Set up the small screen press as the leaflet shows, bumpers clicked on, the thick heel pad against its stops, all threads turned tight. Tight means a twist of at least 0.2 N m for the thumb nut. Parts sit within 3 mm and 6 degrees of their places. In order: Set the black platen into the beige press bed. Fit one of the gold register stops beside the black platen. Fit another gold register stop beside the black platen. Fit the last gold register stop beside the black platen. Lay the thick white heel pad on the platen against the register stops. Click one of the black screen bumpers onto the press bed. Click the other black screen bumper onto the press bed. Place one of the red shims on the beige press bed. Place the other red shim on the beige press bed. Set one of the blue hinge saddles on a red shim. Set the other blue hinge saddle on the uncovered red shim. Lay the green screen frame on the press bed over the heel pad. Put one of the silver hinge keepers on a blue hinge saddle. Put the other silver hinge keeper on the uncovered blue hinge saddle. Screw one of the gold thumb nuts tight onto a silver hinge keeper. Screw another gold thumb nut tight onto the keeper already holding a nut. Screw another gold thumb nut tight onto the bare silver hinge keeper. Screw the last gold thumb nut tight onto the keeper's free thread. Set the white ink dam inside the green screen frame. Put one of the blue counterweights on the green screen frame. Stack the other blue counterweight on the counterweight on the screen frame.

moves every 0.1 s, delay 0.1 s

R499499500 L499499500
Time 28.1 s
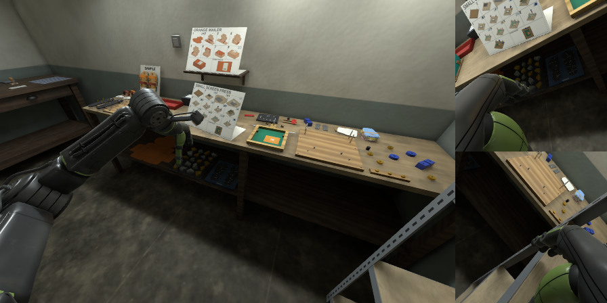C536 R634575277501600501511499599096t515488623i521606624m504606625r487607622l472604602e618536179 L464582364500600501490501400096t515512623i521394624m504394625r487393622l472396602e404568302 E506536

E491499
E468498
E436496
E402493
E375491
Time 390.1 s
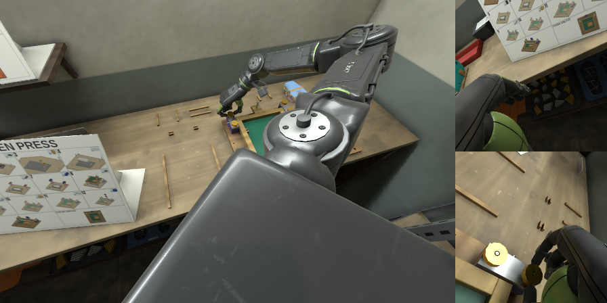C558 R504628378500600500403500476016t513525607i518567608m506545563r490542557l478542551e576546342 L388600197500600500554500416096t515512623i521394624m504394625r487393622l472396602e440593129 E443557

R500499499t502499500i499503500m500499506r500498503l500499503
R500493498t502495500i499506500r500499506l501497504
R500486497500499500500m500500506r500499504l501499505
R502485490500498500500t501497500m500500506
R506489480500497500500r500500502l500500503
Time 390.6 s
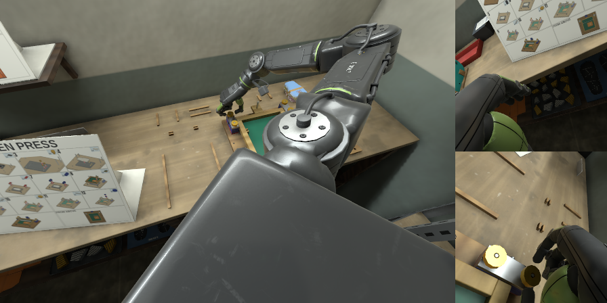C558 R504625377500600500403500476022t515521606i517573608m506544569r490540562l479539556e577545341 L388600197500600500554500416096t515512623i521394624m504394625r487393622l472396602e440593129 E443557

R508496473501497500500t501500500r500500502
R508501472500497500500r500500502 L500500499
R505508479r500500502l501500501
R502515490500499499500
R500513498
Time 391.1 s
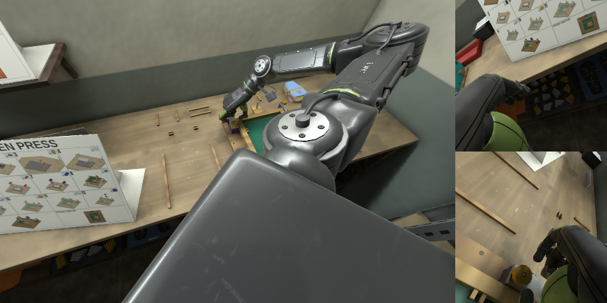C558 R507624366500600501404500471024t516520606i517574608m506544574r490540565l479539559e583542336 L388600197500600500554500416096t515512623i521394624m504394625r487393622l472396602e440593129 E443557

R500506500500499500500
hold
hold
R500498500t500502500i500498500
R500498500t500504499i500496498
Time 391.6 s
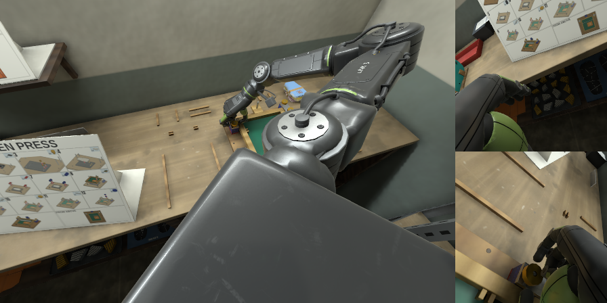C558 R508628365500600501405501470024t516520606i517574608m506544574r490540566l479539559e582543337 L388600197500600500554500416096t515512623i521394624m504394625r487393622l472396602e440593129 E443557

Rt501505500i501495500
Rt501511500i501488500
hold
Ri500498500
Rt501505497i502491495m500500499r500500499l500500499
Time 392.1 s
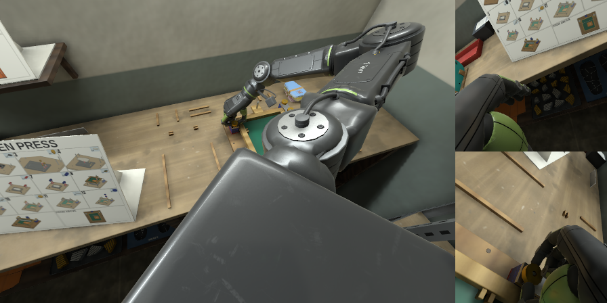C558 R508628365500600501405500470011t517528607i517565609m506544574r490540566l479539559e582543337 L388600197500600500554500416096t515512623i521394624m504394625r487393622l472396602e440593129 E443557

Rt502515491i504481488m500500497r500500497l500500497
Rt503519489i505478485
R500499500500502500500i504480487m500500497r500500497l501500497
R500498500500508500500t504524488i504476486m500500497r500500497l501501498
R500497500500514500500t504526486i505474484m500500497l501501498
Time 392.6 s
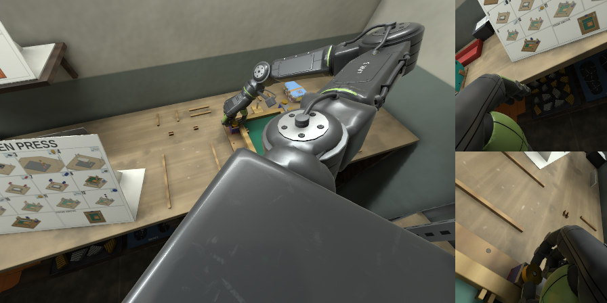C558 R508628365500600501404501471009t516529605i518563606m506544571r490540562l479539556e582543337 L388600197500600500554500416096t515512623i521394624m504394625r487393622l472396602e440593129 E443557

R500498500500515500500i506474484m500500497r500500497l500500498
R500499500500512500500i505474483m500500497l500500498
R500498500501508500500t507525485m500500497r500501497l500500498
R499499501500506500500
R499499501500504500500t507524486i505475484m500501497l500501498
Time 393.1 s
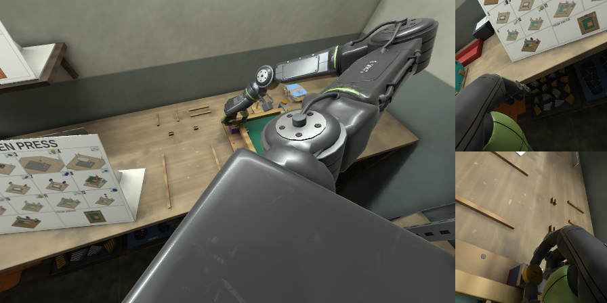C558 R508628365500600501400500491009t514530606i519563608m507544566r490540558l479540553e584540334 L388600197500600500554500416096t515512623i521394624m504394625r487393622l472396602e440593129 E443557

R499499500500504500500
R500499500500504500500t507523486r500501499
R500499501500504500500i505476485l500501499
R500499501500504500500
R500499500500504500500t506522487i505477486r499502499
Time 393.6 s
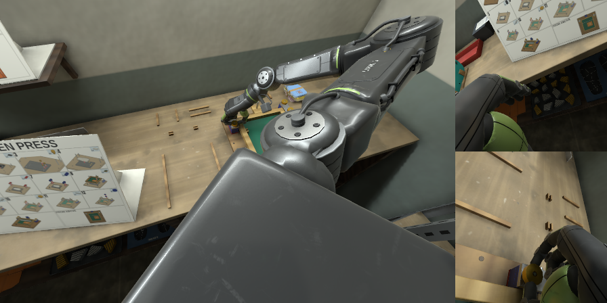C558 R508628365500600501400500498009t515530606i518563608m507545563r490541557l478541551e585539334 L388600197500600500554500416096t515512623i521394624m504394625r487393622l472396602e440593129 E443557

R499499500500504500500
R499499500500504500500
R499499500500504500500
R500499500500504500500
R500499500500505500500 L499500500
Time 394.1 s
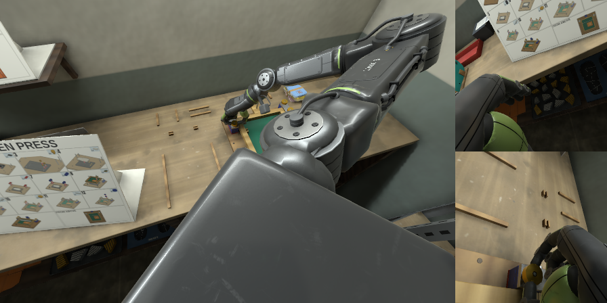C558 R508628365500600501400500503009t515530606i518563608m507545563r490543556l478542550e585538333 L388600197500600500554500416096t515512623i521394624m504394625r487393622l472396602e440593129 E443557

R499499501500505500500
R500499501500504500500
R500499500500504500500
R500499500500504500500
R500499500500504500500
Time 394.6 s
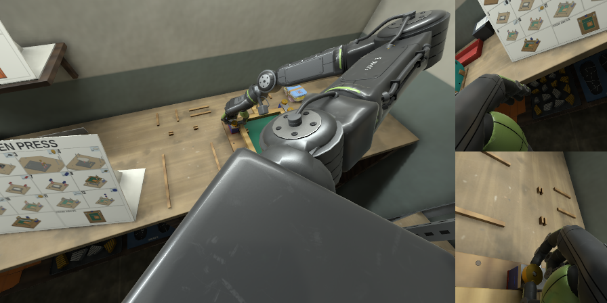C558 R508627365500600501400500510009t515530606i518563608m507545563r490543556l478542550e585537333 L388600198500600500554500416096t515512623i521394624m504394625r487393622l472396602e440593129 E443557

hold
hold
R499499500500500500500t508522487
hold
hold
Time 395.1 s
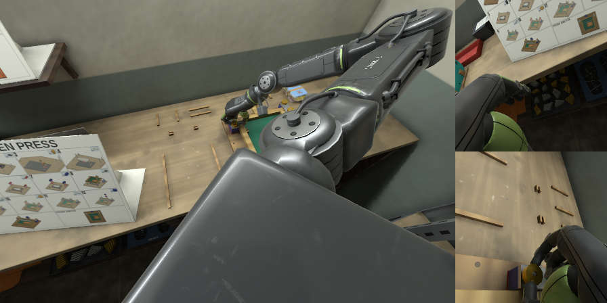C558 R508627365500600501401499512009t515530606i518563608m507545563r490543556l478542550e585537333 L388600197500600500554500416096t515512623i521394624m504394625r487393622l472396602e440593129 E443557

hold
hold
Rt503513494i503486494
Rt495500500i500500501
Rt494497501i499504501
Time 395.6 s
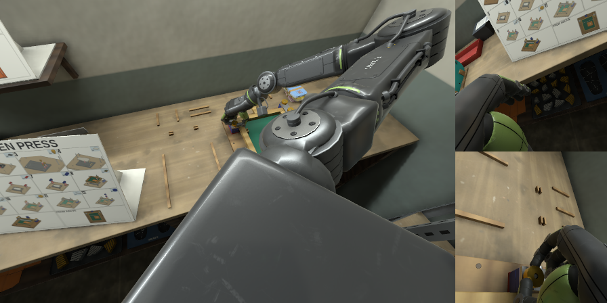C558 R508628365499600501401499512008t522530606i518561608m507545563r490543556l478542550e585537333 L388600198500600500554500416096t515512623i521394624m504394625r487393622l472396602e440593129 E443557

Rt495495501i499505500
Rt496496500i499504499
R500500501
Rt499500499
Rt500501500i500501500m500499504r500498504l500499503
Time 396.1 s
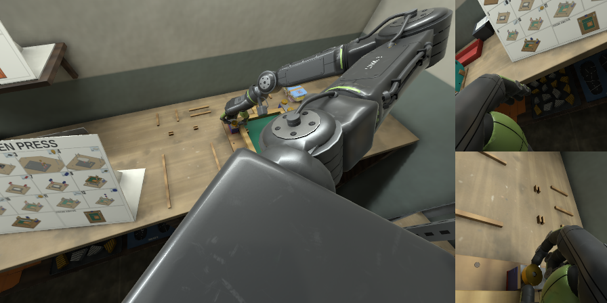C558 R508627365499600501401499512016t516525607i517567608m507545563r490543556l478542550e585537333 L388600197500600500554500416096t515512623i521394624m504394625r487393622l472396602e440593129 E443557

R500495499t500495500i499506500m500498507r500499504
R500487500t501495500m500499508r500498507l501498506
R496477502499503500500m500500506l500499503
R487469506497511500500m500501504r500500503
R478469513495519501500t501505500i501495500m500500503r500500504l501499504
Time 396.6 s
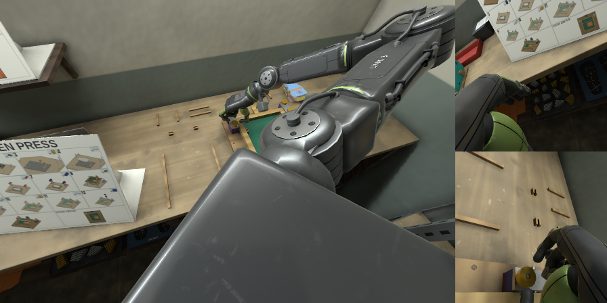C558 R507622365499600500401499514023t516521607i516573608m507543571r490541563l478540556e586535331 L388600197500600500554500416096t515512623i521394624m504394625r487393622l472396602e440593129 E443557

R468476519493524502500
R461483522492527503500i501495500
R459487523493528504500t500502500i500495500
R459487524494529505500
R460487524494529505500t500502500
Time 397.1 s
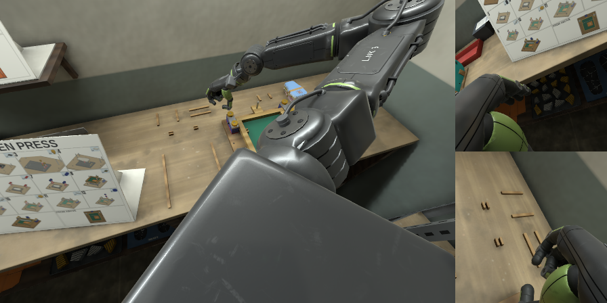C558 R491610375493599490416500554015t517526607i517567608m507543574r490541567l479539560e579534339 L388600197500600500554500416096t515512623i521394624m504394625r487393622l472396602e440593129 E443557

R461487523495529506500t500503500
R460487523496529507500t500501500
R461488522496528507500t500502498i501496498m500500499r500500499l500500499
R463489521497527507500t500501500i500499500m500501500l500501500
R468491517498523506500
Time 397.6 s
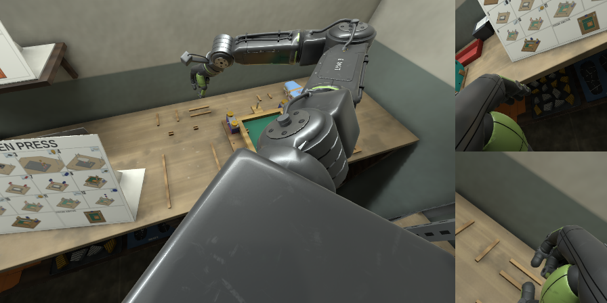C558 R469604387476596488454499589010t517528606i518564608m507543574r490541566l479539560e565548349 L388600197500600500554500416096t515512623i521394624m504394625r487393622l472396602e440593129 E443557

R477496511499517504500m500500501
R487499506500510503500i500501500
Rl500499500
R500499500500501500500
hold
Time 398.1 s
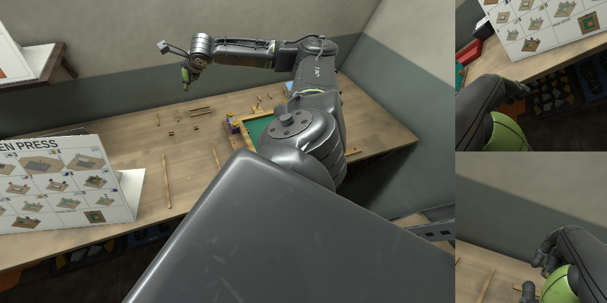C558 R458602393466594494479499598010t517529607i518564608m507543574r490541566l479539560e555556354 L388600197500600500554500416096t515512623i521394624m504394625r487393622l472396602e440593129 E443557

hold
R500501499 L500501500
R500506499e501502500 L500506499e500506500
R501513499e501510500 L500513499e500514500
R501519500e501519500 L501520499e500520500
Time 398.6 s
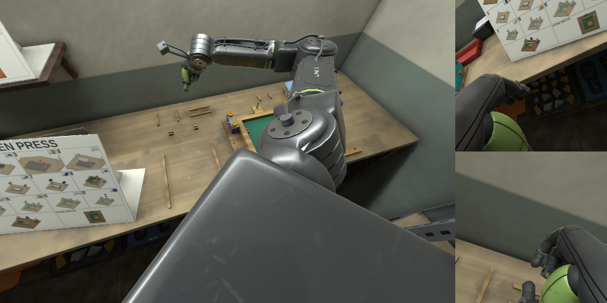C558 R458602393467594494479499598010t517529607i518565608m507543574r490540566l478539560e555556354 L388601197500600500554500416096t515512623i521394624m504394625r487393622l472396602e440593129 E443557

R501524499e500523500 L501524500e502524500
R500525500e500523500 L500525500e503524501
R500521500e500520500 L500521500e501521500
R500520500e500520500 L500520499e500520500
R500519499e500521500 L500520499e500521500
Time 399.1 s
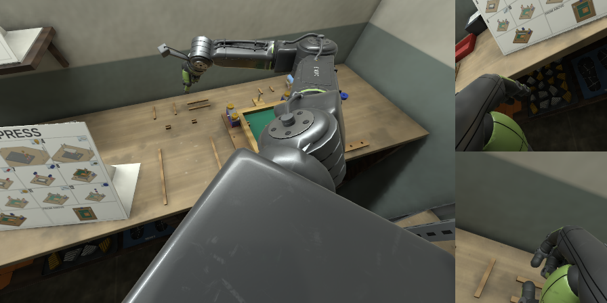C558 R458604393467594494479499598010t517529607i518565608m507543574r490540566l478539560e554556354 L388602198500600500554500416096t515512623i521394624m504394625r487393622l472396602e441594129 E443557

R500518499e500521500 L500519499e499520500
R500520499e500521500 L500520500e500521500
R500520500e500520500 L500520500e500520500
R500519500e500520500 L500519500e500520500
R500516500e500519500 L500517500e498518499
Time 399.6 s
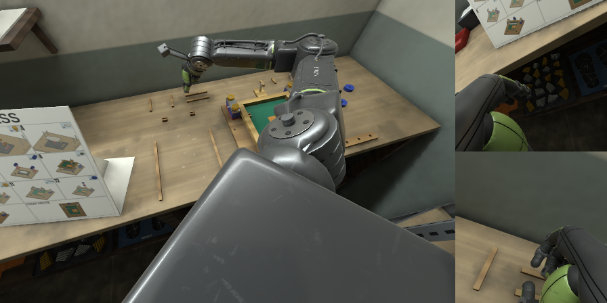C558 R458604393467594494479499598010t517529607i518565608m507543574r490540566l478539560e555556354 L388602197500600500554500416096t515512623i521394624m504394625r487393622l472396602e441594129 E443557

R500512499e500518500 L500512500e496516499
hold
hold
hold
hold
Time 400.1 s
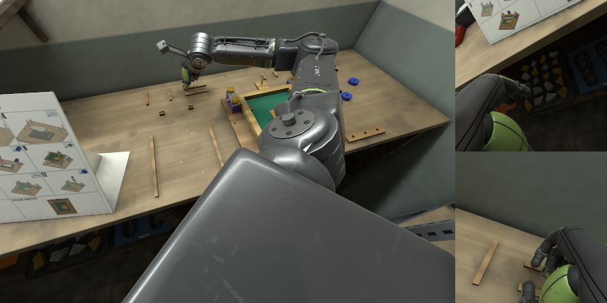C558 R458602393467594494479499598010t517529607i518565608m507543574r490540566l478539560e555555354 L388600198500600500554500416096t515512623i521394624m504394625r487393622l472396602e440593129 E443557

hold
B501501501
B505507509
R499500500 B512518525
B520532542
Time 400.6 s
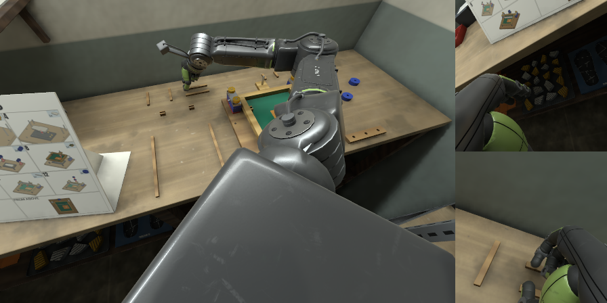C558 R458602393466594494479499598010t517529607i518565608m507543574r490540566l478539560e554555354 L388600197500600500554500416096t515512623i521394624m504394625r487393622l472396602e439593129 E443557

B526542554
B530548561
B530549563
B528544558
B522535546
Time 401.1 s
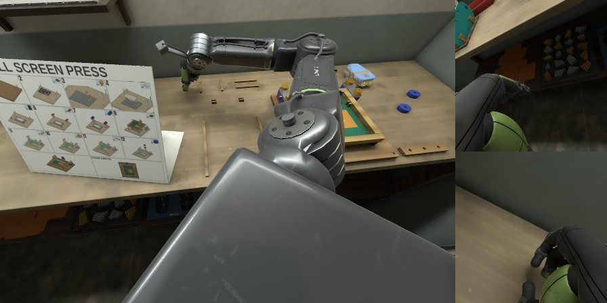C558 R458602392467594494479499598010t517529607i518565608m507543574r490540566l478539560e555556354 L388601197500600500554500416096t515512623i521394624m504394625r487393622l472396602e441593129 E443557

B515524532
B507511515
hold
hold
hold
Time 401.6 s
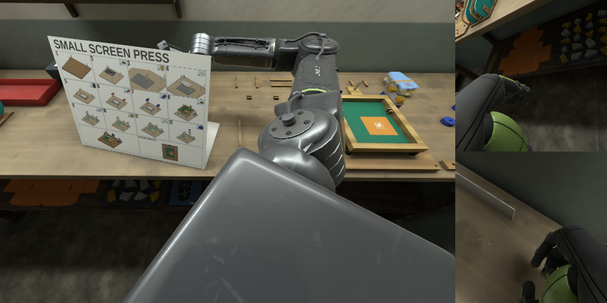C558 R459602393467594494479499598010t517529607i518565608m507543574r490540566l478539560e556555355 L389600198500600500554500416096t515512623i521394624m504394625r487393622l472396602e441593130 E443557

hold
hold
hold
hold
hold
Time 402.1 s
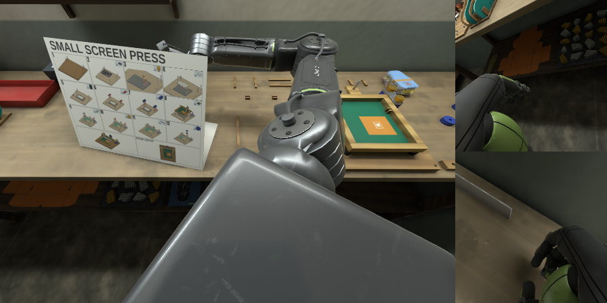C558 R458602393467594494479499598010t517529607i518565608m507543574r490540566l478539560e555556354 L388600198500600500554500416096t515512623i521394624m504394625r487393622l472396602e440593129 E443557

R495499506500501500500
R488499512500503500500
R481499517500504500500
R478500521500505500500
R477500524500506500500
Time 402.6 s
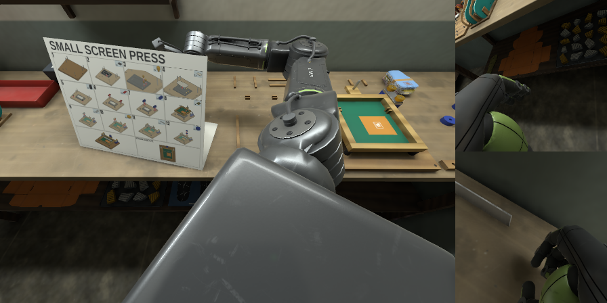C558 R454602397467594495483499598010t517529607i518565608m507543574r490540566l478539560e549559356 L388600198500600500554500416096t515512623i521394624m504394625r487393622l472396602e440593129 E443557

R477500523500506500500
R476499522501506500500
R475499521501506501500
R474499520501506501500
R473499517501505500500
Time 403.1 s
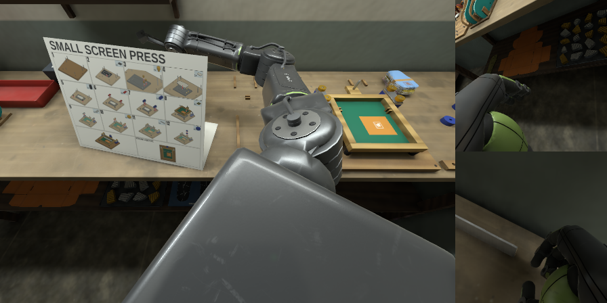C558 R441602410466594498493500600010t517529607i518565608m507543574r490540566l478539560e531564358 L388600198500600500554500416096t515512623i521394624m504394625r487393622l472396602e440593129 E443557

R471500514501504500500
R471500512501504500500e462498496
R475500509e467496496
R481499507
R490500503
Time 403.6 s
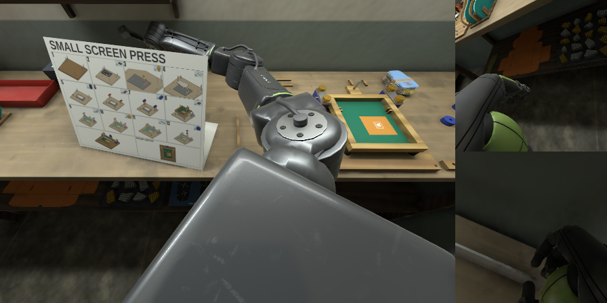C558 R426602417466594501500499600010t517529607i518565608m507543574r490540566l478539560e511564356 L388600198500600500554500416096t515512623i521394624m504394625r487393622l472396602e440593129 E443557

R497499500500500501500
hold
hold
R501499500
hold
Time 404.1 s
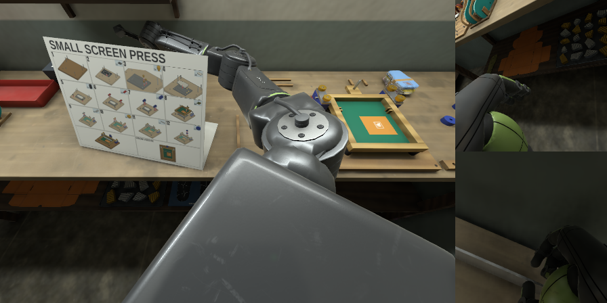C558 R424602418465594501500499600010t517529607i518565608m507543574r490540566l478539560e508564355 L388600198500600500554500416096t515512623i521394624m504394625r487393622l472396602e440593129 E443557

R500502500
R500508499
R500513499
R501515499
R501511499
R501504500
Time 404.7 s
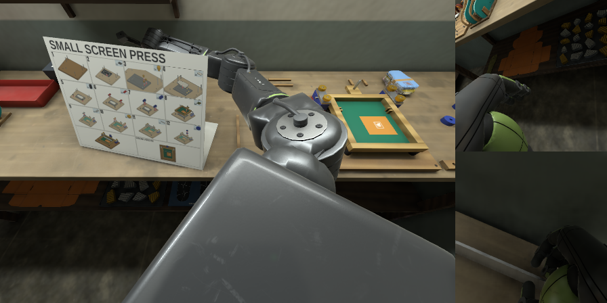C558 R423608418466594501500499600010t517529607i518565608m507543574r490540566l478539560e507566355 L388600198500600500554500416096t515512623i521394624m504394625r487393622l472396602e440593129 E443557

hold
hold
Rt501505500i501495500
hold
Ri500495500
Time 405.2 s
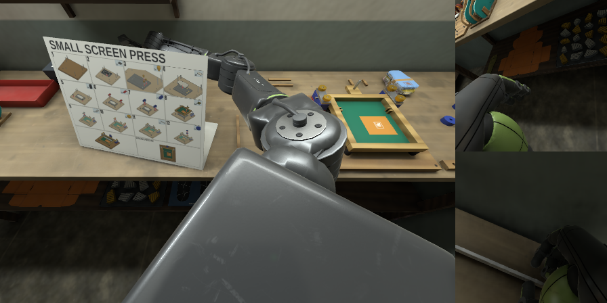C558 R423609418465594501500499600009t517530607i518564608m507543574r490540566l478539560e507567354 L388600198500600500554500416096t515512623i521394624m504394625r487393622l472396602e440593129 E443557

Ri500495500
Ri500495500
Rt500502500i501495500
Rt500503500i501495500
Rt500503500i501496500
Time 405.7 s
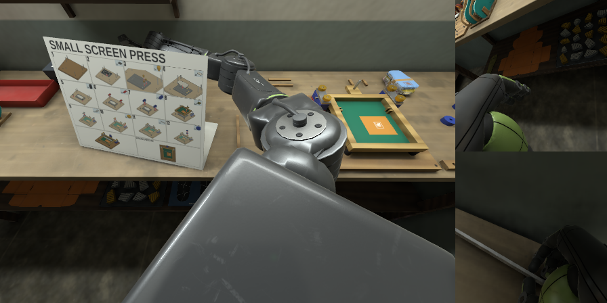C558 R423609418465594501500499600000t518535607i519555608m507543574r490540566l478539560e507567354 L388600198500600500554500416096t515512623i521394624m504394625r487393622l472396602e440593129 E443557

Rt500501498i500498498
R501500499500500499500t500505496i501494496m500500498r500500498l501501498
Rt501509494i502491493m500500497r500500497
Rt501511494i502491494m500500497r500500497l501501497
Rt501511494i502490494m500500497r500500497
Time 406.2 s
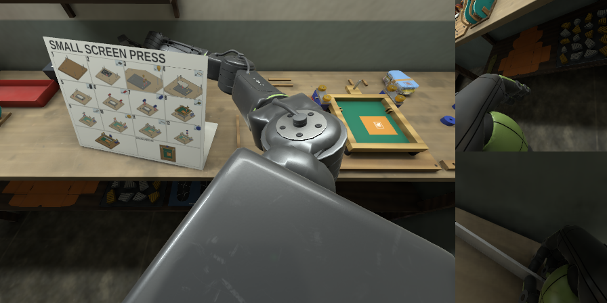C558 R424609418466594501500499600000t518536606i519552607m507544573r490541564l479539558e507567354 L388600198500600500554500416096t515512623i521394624m504394625r487393622l472396602e440593129 E443557

Rm500500497r500500497l500500498
Rm500500497r500500497l500500498
R500499500m500500497l500500498
Rm500500497r500501497l500501498
hold
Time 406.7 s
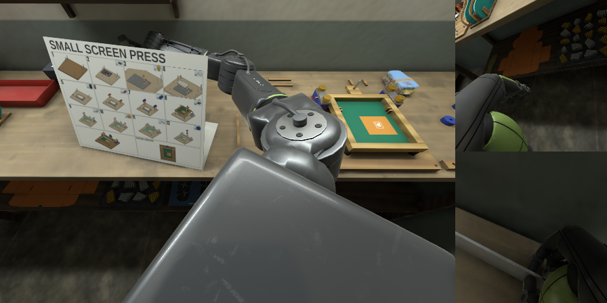C558 R424609418466594501500499600000t518536606i520551608m507544568r490540560l479540555e507567354 L388600198500600500554500416096t515512623i521394624m504394625r487393622l472396602e440593129 E443557

R502495499m500500497r500501497l500501498
R504489497
R511484493m500500497r500501498l500501498
R520485486
R527490480
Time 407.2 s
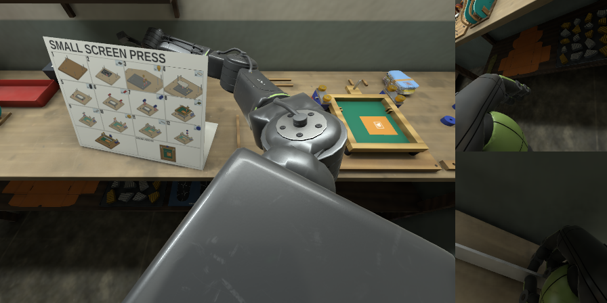C558 R425605417466594501500499600000t518537605i520552608m507544564r490542556l478541552e510566355 L388600198500600500554500416096t515512623i521394624m504394625r487393622l472396602e440593129 E443557

R530494478
R531497477e541494503
R532498476
R531498476
R531498477
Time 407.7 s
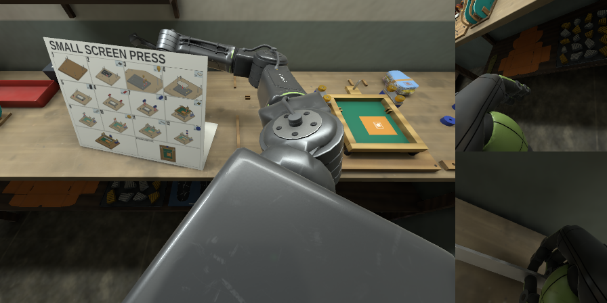C558 R441603405466594502500498600000t518537605i520552608m507544563r490542556l478542551e531564357 L388600198500600500554500416096t515512623i521394624m504394625r487393622l472396602e440593129 E443557

R531495478
R531490481
R530485484
R530479489
R528476492
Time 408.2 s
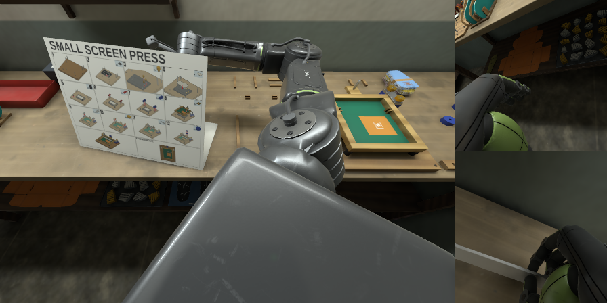C558 R457599395466594502500499600000t518537605i520552608m507544563r490542556l478542551e549558355 L388600198500600500554500416096t515512623i521394624m504394625r487393622l472396602e440593129 E443557

R527475494
R523478495
R517482496
R510489497
R504495499
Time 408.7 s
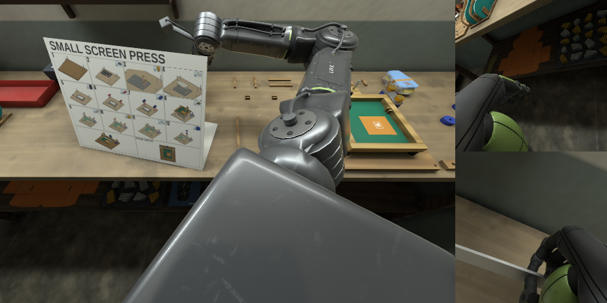C558 R470588392466594501500499600000t518537605i520552608m507544563r490542556l478542551e562549351 L388600198500600500554500416096t515512623i521394624m504394625r487393622l472396602e440593129 E443557

hold
hold
Rt502511495i502490493m500501500r500501500
hold
B496496495
B490488485
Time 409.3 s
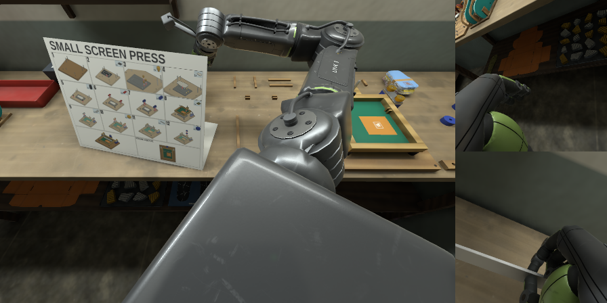C558 R471587391466594501500499600000t517537606i519552608m507545563r490543556l478542551e563549351 L388600198500600500554500416096t515512623i521394624m504394625r487393622l472396602e440593129 E443557

B483479473
B476472463
B469466455
B464460448
B460456441
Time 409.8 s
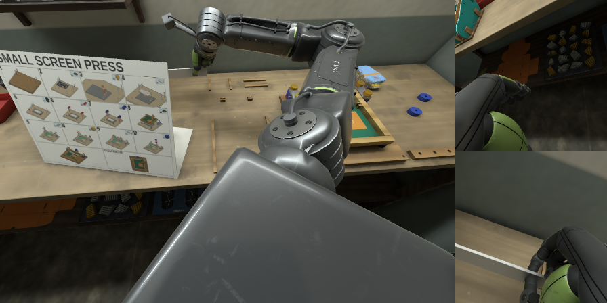C558 R472587392466594501500499600000t517537606i519552608m507545563r490543556l478542551e564549351 L388600198500600500554500416096t515512623i521394624m504394625r487393622l472396602e441593129 E443557

B457453437
B454451434
B454450433
B454451433
B457453437
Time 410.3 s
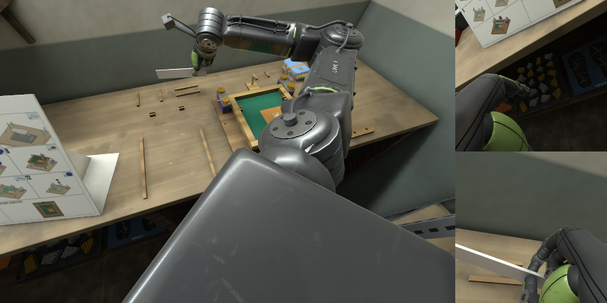C558 R471587391466594501500499600000t517537606i519552608m507545563r490543556l478542551e563549351 L388600197500600500554500416096t515512623i521394624m504394625r487393622l472396602e440593129 E443557

B459456441
B464461447
B470467455
B477473464
B484481475
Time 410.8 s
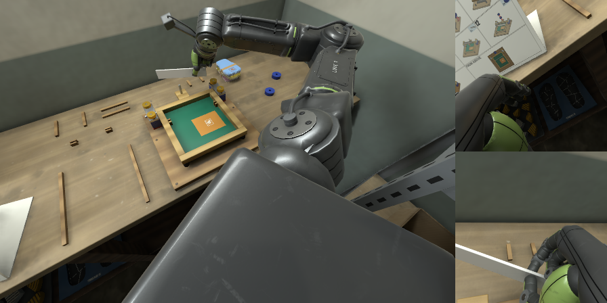C558 R471587391466594501500499600000t517537606i519552608m507545563r490543556l478542551e562549350 L387600197500600500554500416096t515512623i521394624m504394625r487393622l472396602e439593129 E443557

B490489486
hold
hold
Rt503510495
hold
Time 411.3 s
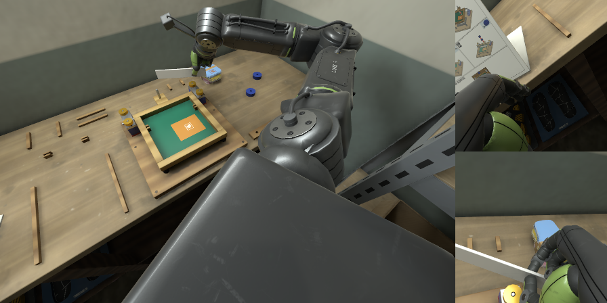C558 R471587391466594501500499600000t517537606i519552608m507545563r490543556l478542551e562549351 L387600197500600500554500416096t515512623i521394624m504394625r487393622l472396602e440593129 E443557

hold
hold
hold
hold
R499496496500498500500
